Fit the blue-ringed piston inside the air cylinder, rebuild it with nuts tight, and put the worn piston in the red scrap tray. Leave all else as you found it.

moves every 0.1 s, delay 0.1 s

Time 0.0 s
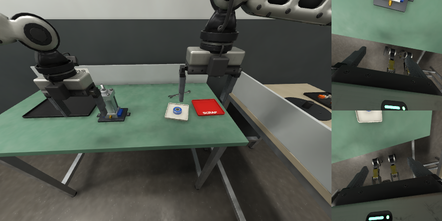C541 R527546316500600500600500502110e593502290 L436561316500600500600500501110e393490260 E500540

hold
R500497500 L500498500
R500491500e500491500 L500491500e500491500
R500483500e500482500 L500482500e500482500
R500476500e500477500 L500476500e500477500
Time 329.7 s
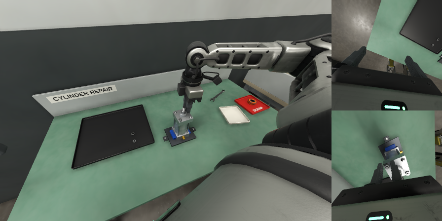C546 R523584335500600500517500401022e593526320 L399559268500600500583500555110e393488198 E467545

R498500502500443500500e499497501
R498500502500444500500
R498500501500444500500
R498500500500443500500
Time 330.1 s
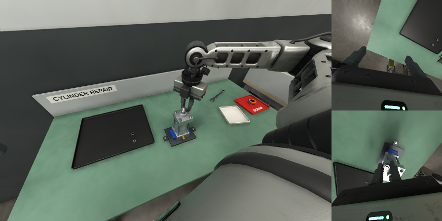C546 R522584336500600500588500452020e593526320 L399559268500600500583500555110e393488198 E467545

R498500500500443500500
R498500500500444500500e496498502
R498500500500448500480
R498500499500467500500
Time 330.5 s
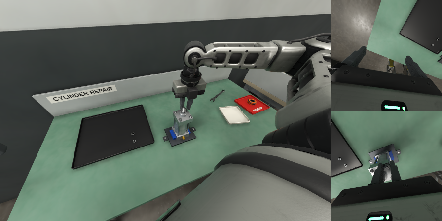C546 R521584336500600500594500533020e592526321 L399559268500600500583500555110e393488198 E467545

R500500499500488500500
R500500500500498500500
hold
hold
R501500500500523500500
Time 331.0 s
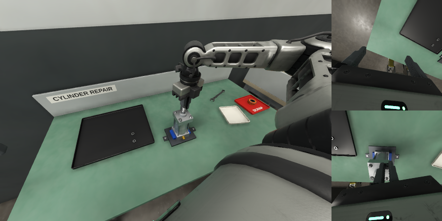C546 R521584336500600500581500559012e591526321 L399559268500600500583500555110e393488198 E467545

R502500500500546500500
R503500500500556500500
R503500500500557500500e501497498
R502500499500556500500
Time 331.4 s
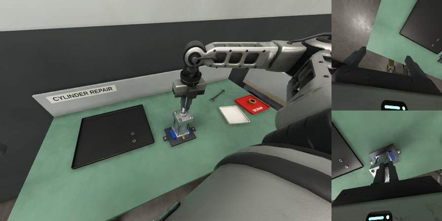C546 R521584336500600500600500509012e592526321 L399559268500600500583500555110e393488198 E467545

R502500499500556500500
R502500498499556500500
R502500498499557500500
R501500498500557500500
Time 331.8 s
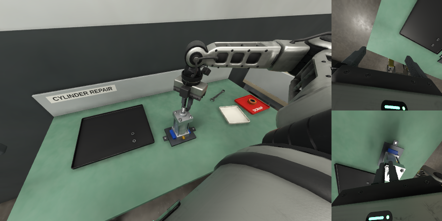C546 R522584336500600500580500440012e593526320 L399559268500600500583500555110e393488198 E467545

R501500498500553500500
R500500498500533500500
R500500499500508500510
R499500501500479500508e498497501
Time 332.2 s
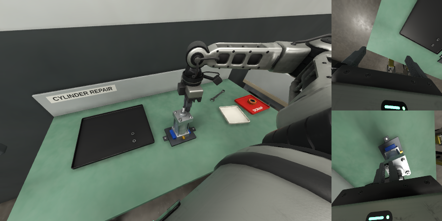C546 R523584335500600500513500401012e594527320 L399559268500600500583500555110e393488198 E467545

R499500502500456500500
R499500502500445500500
R499500502500443500500
R498500502500444500500e497498502
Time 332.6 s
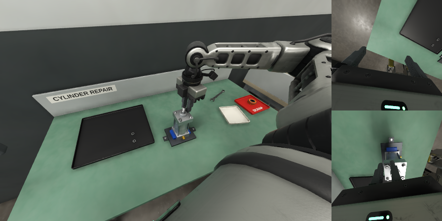C546 R522584336500600500561500420020e593526320 L399559268500600500583500555110e393488198 E467545

R498500501500444500500
R498500501500443500500
R498500500500443500500
R498500500500444500500e499498501
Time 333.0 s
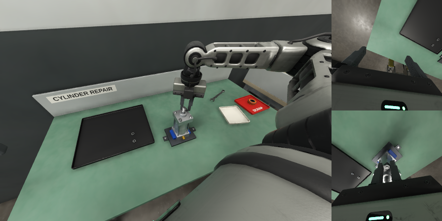C546 R522584336500600500600500492020e592526321 L399559268500600500583500555110e393488198 E467545

R498500499500448500500
R498500499500467500500
R499500500500491500480
R501500501500521500500
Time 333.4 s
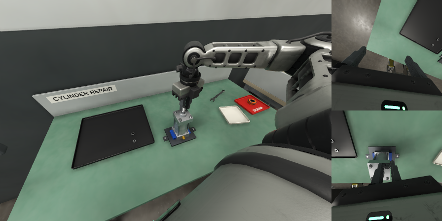C546 R521584336500600500583500555020e591526322 L399559268500600500583500555110e393488198 E467545

R502500501500544500500
R502500500500555500500
R503500500500557500500e501498498
R502500499500557500500
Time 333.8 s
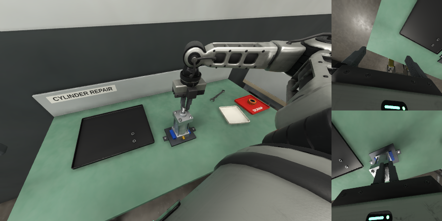C546 R521584336500600500600500509012e592526321 L399559268500600500583500555110e393488198 E467545

R502500499500556500500
R502500498500556500500
R502500498500556500500
R501500498500557500500e503498498
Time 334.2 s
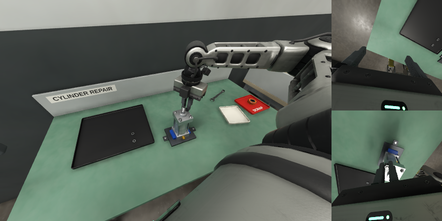C546 R522584336500600500580500440012e593526320 L399559268500600500583500555110e393488198 E467545

R501500498500553500500
R500500498500533500500
R500500499500508500510
R500500501500479500508
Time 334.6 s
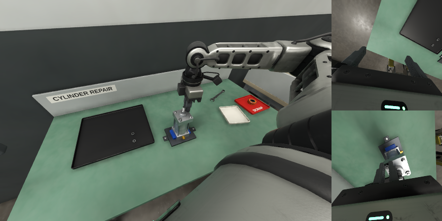C546 R523584335500600500513500401012e593526320 L399559268500600500583500555110e393488198 E467545

R499500502500456500500
R499500502500446500500
R499500502500444500500
R498500502500443500500e496496502
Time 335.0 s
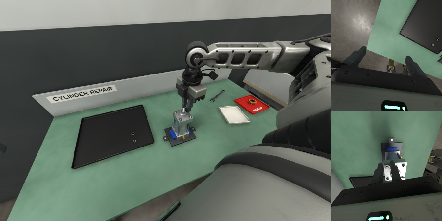C546 R522584336500600500561500420020e593526320 L399559268500600500583500555110e393488198 E467545

R498500501500443500500
R498499501500444500500
R498500500500444500500
R497500500500444500500
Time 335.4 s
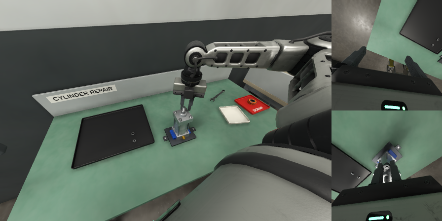C546 R522584336500600500600500492020e592526321 L399559268500600500583500555110e393488198 E467545

R498500499500447500480
R499500499500467500500
R500500500500488500500
hold
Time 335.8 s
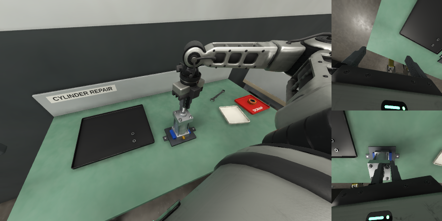C546 R521584336500600500582500558020e592526321 L399559268500600500583500555110e393488198 E467545

hold
R500500500
hold
hold
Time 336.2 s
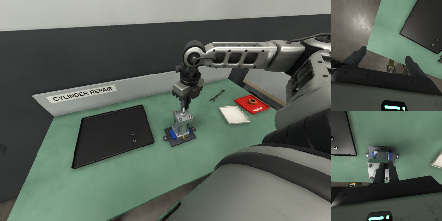C546 R521584336500600500581500559012e592526321 L399559268500600500583500555110e393488198 E467545

R500500500500511500500e499496500
R501500500500521500500
R501500500500525500500
R501500500500526500500
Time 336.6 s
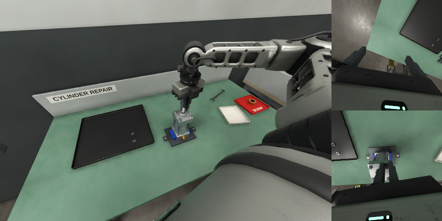C546 R521584336500600500589500546012e592525321 L399559268500600500583500555110e393488198 E467545

R501500500500526500500
R501500500500526500500
R501500500500526500500
R501500500500524500500
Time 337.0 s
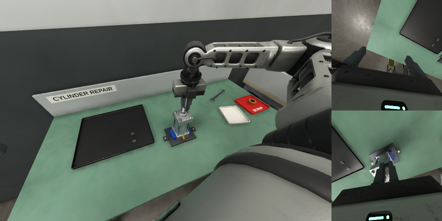C546 R521584336500600500599500510012e592526321 L399559268500600500583500555110e393488198 E467545

R501500500500516500500
hold
hold
R500500500500512500500
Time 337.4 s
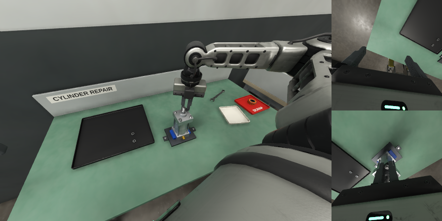C546 R522584336500600500599500487012e592526321 L399559268500600500583500555110e393488198 E467545

R501500500500523500500
R501500499500528500500
R501500499500527500500
R501500500500517500500
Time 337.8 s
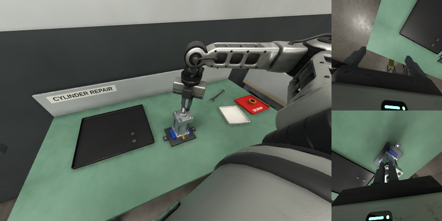C546 R522584336500600500592500461012e593526321 L399559268500600500583500555110e393488198 E467545

hold
R500500500500502500500
Re499496500
hold
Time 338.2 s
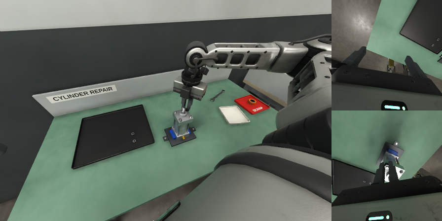C546 R522584336500600500586500448012e593527320 L399559268500600500583500555110e393488198 E467545

hold
R500500500500512500500
R501500499500524500500
R501500499500529500500
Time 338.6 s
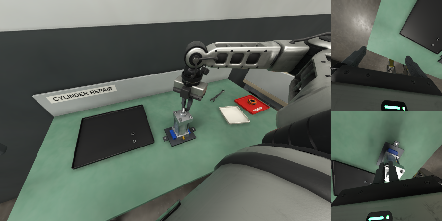C546 R522584336500600500582500443012e593526320 L399559268500600500583500555110e393488198 E467545

R501500499499527500500
R501500499499518500500
hold
R500500500
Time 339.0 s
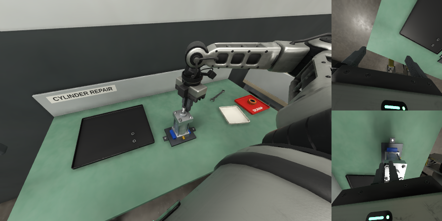C546 R523584336500600499558500418013e593526320 L399559268500600500583500555110e393488198 E467545

hold
R500500500500501500510
R500500500500501500507
hold
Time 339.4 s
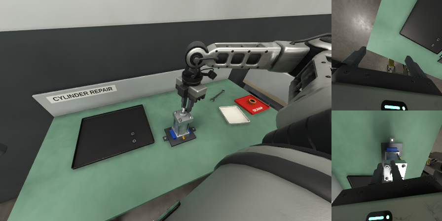C546 R523584336500600499557500418023e593526320 L399559268500600500583500555110e393488198 E467545

hold
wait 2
R500487500
R499475500
R496470499
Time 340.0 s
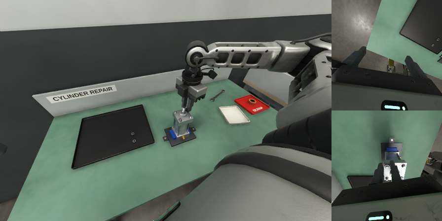C546 R523582336500600499556500417020e593526320 L399559268500600500583500555110e393488198 E467545

R490472498500499500506
R477480497500497500500e479485513
R465491494500496500500
R454503493500495500500
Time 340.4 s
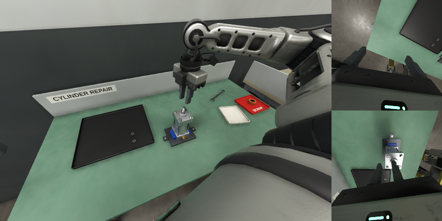C546 R517571335500600500558500419026e588521323 L399559268500600500583500555110e393488198 E467545

R448513492500495500500
R448523492500494500500
R450531492500493500500e449501516
R453536492500492500500
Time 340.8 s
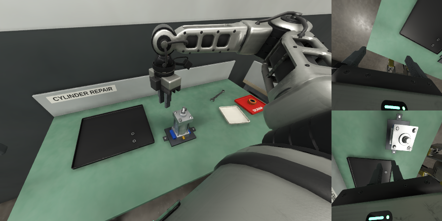C546 R497575331500600499564499423026e569518332 L399559268500600500583500555110e393488198 E467545

R455539493501493501500
R456541493500493501500
R457541494500494501500
R460538494500494501500
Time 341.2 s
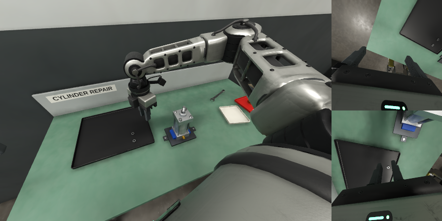C546 R477591328501600499572499431026e547522336 L399559268500600500583500555110e393488198 E467545

R465534495501495501500
R473527496501496501500
R481519497500497500500
R490510499500498500500
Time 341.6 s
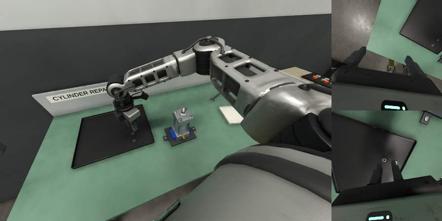C546 R462605325500600500577500436026e530531335 L399559268500600500583500555110e393488198 E467545

hold
hold
hold
hold
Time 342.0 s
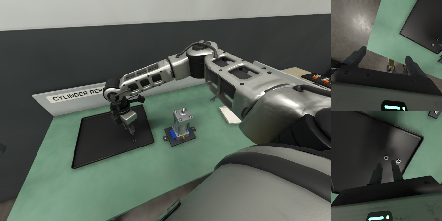C546 R459608324500600500578500438026e527532334 L399559268500600500583500555110e393488198 E467545

hold
hold
R500508500500488500500
R501515500500475500500
R501518500500471500500
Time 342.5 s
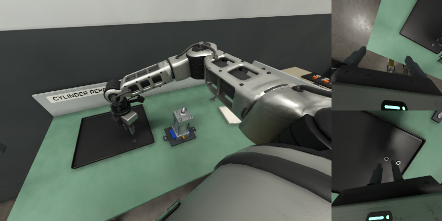C546 R459610324500600500585499448026e527533334 L399559268500600500583500555110e393488198 E467545

R501516500500474501500
R501515499500484500500
R500512500500494500500
hold
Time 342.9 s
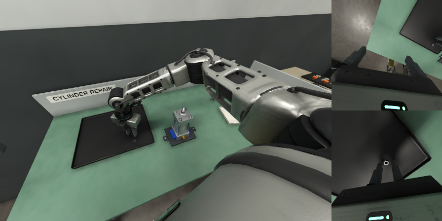C546 R460617324500600500597500476026e527537334 L399559268500600500583500555110e393488198 E467545

R500502500500500500474
hold
hold
hold
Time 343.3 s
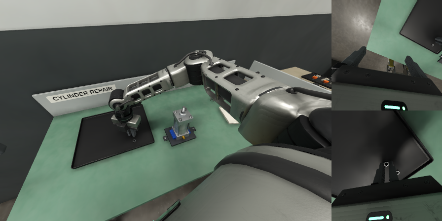C546 R460618324500600500597500476012e527538334 L399559268500600500583500555110e393488198 E467545

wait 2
R502485500
R505471501500501500500e508481503
R517463502500507500500e521475506
R530461503500513500500
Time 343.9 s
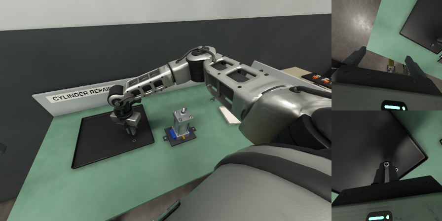C546 R461612324500600500597500476012e529534334 L399559268500600500583500555110e393488198 E467545

R540460504500517500500
R545459505500519500500
R548460505499519499500
R548460504499519499500
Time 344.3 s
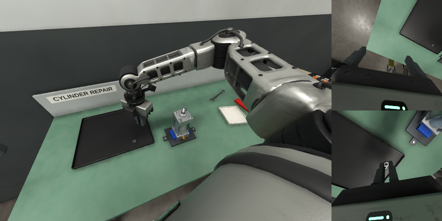C546 R476595326499600501589501454012e546525336 L399560268500600500583500555110e393488198 E467545

R547460505500519499500
R546461505500518499500
R541465504500517500500
R535471503500515500500
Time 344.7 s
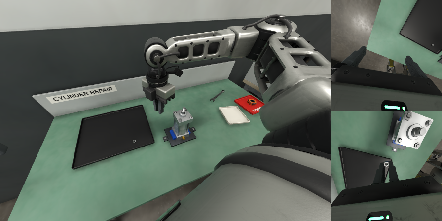C546 R496578329500600500573500432012e568519332 L399560268500600500583500555110e393488198 E467545

R527485503499511499500
R520499502499508499500
R511514502e510504495
R504523501e503505499
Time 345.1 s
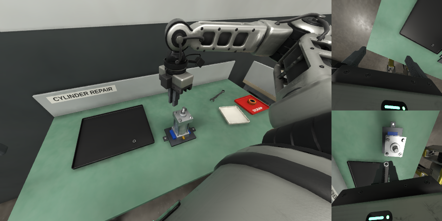C546 R508571330500600500560500420012e581519327 L399560268500600500583500555110e393488198 E467545

R500522500e500506501
R500517500e499506501
R500510500e501502500
hold
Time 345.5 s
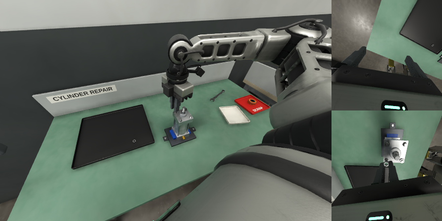C546 R510579330500600500559500420012e582521327 L399559268500600500583500555110e393488198 E467545

hold
hold
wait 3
R500501500
R500504500
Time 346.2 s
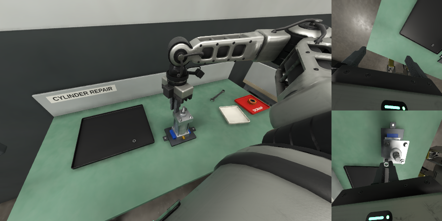C546 R509580330500600500559500420012e582521327 L399559268500600500583500555110e393488198 E467545

R500506500500501500500
R501506501
R501504501
R500498500
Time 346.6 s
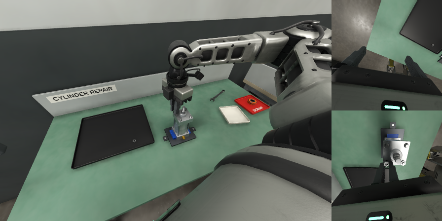C546 R510582330500600500559500419012e582521327 L399559268500600500583500555110e393488198 E467545

hold
hold
hold
hold
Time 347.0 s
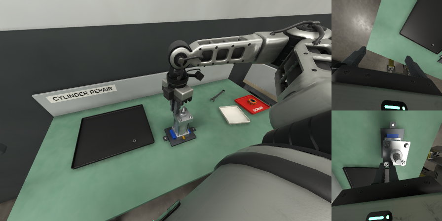C546 R510582330500600500559500419012e582521327 L399559268500600500583500555110e393488198 E467545

hold
R499501501
R499502502
R499502501
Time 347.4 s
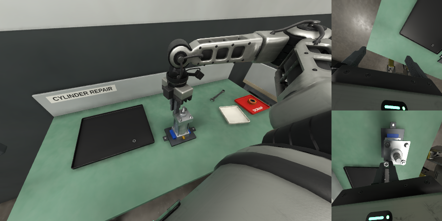C546 R509581330500600500559500419012e582521327 L399559268500600500583500555110e393488198 E467545

R498502501
R498502500
R498502499
R499502498
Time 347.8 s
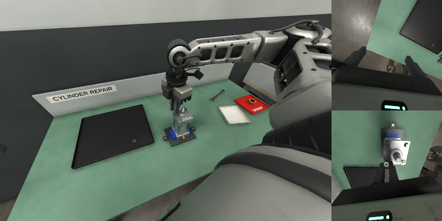C546 R509582330500600500559500419012e581521328 L399559268500600500583500555110e393488198 E467545

hold
R500502498
R501502498
R502501499
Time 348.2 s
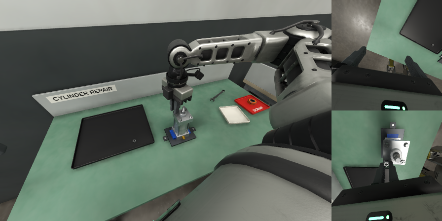C546 R510582330500600500559500419012e581521327 L399559268500600500583500555110e393488198 E467545

R502501500
R502501501
R501501501
R500500502
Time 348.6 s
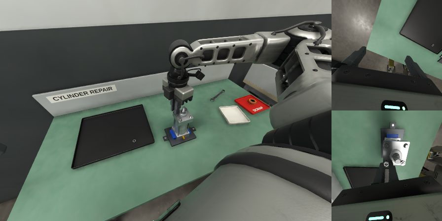C546 R510582330500600500559500419012e582522327 L399559268500600500583500555110e393488198 E467545

R500500503
R499500502
R498500502
R499501501
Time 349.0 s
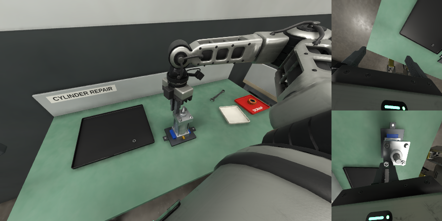C546 R510582330500600499559499419012e582522327 L399559268500600500583500555110e393488198 E467545

R499501500
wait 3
R500500500
R500501500
hold
hold
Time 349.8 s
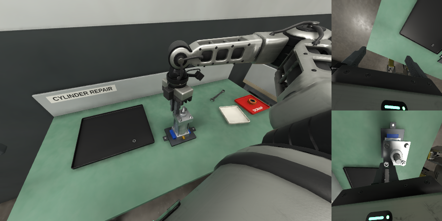C546 R510582330500600500559500419012e582522327 L399559268500600500583500555110e393488198 E467545

R499500500500523500500
R499500501500546500500
R499500502500555500500e499497500
R499500502500556500500
